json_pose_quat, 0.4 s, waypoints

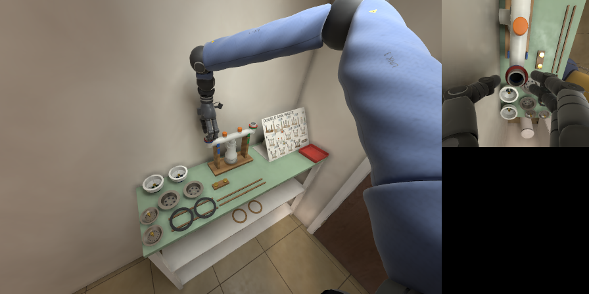R 809 -36 286, -1 2 -100, -94 -35 0, 58, tips 0 -41 176, 15 40 178, -15 40 178. Base. Head -8 38. Camera 144 -16 719, 78 -10 -62, -13 -99 0
{"arm": {"position": [0.809, -0.036, 0.286], "rotation": [0.005, -0.823, 0.568, 0.007], "gripper": 0.058, "thumb": [0.000, -0.041, 0.176], "index": [0.015, 0.040, 0.178], "middle": [-0.015, 0.040, 0.178]}, "base": [0.000, 0.000, 0.000], "head": [-0.134, 0.663]}

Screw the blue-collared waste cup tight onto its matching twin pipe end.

{"arm": {"position": [0.789, -0.011, 0.310], "rotation": [0.004, -0.799, 0.602, 0.006], "gripper": 0.119, "thumb": [0.000, -0.072, 0.177], "index": [0.015, 0.071, 0.178], "middle": [-0.015, 0.071, 0.178]}, "head": [-0.132, 0.663]}
